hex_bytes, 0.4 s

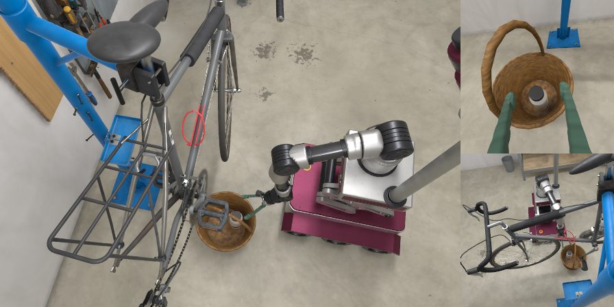R 62 1916 454, -70 70 -11, -11 4 99, 96. Camera 2229, -1 93 37, 100 1 0

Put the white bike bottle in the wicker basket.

done
